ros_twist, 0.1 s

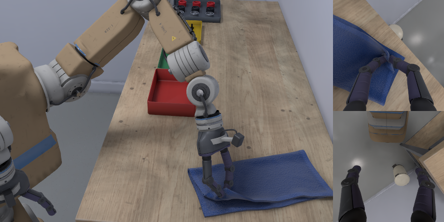R 283 22 967, 0 0 -100, 0 100 0, 126, tips 0 -74 146, 0 74 147. L 458 432 944, 48 -13 -87, 6 -98 18, 0, tips 0 8 146, 0 -9 147. Camera 851 -51 1603, -63 51 -58, 63 78 0

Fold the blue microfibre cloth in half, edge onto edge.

right_twist: {linear: {x: 0.000, y: 0.000, z: 0.000}, angular: {x: 0.00, y: 0.00, z: 0.00}}
right_gripper: {position: 0.126}
right_thumb: {thumb_x: 0.000, thumb_y: 0.000, thumb_z: 0.000}
right_index: {index_x: 0.000, index_y: 0.000, index_z: 0.000}
left_twist: {linear: {x: 0.002, y: -0.001, z: -0.033}, angular: {x: 0.00, y: 0.00, z: 0.00}}
left_gripper: {position: 0.000}
left_thumb: {thumb_x: 0.000, thumb_y: 0.000, thumb_z: 0.000}
left_index: {index_x: 0.000, index_y: 0.000, index_z: 0.000}
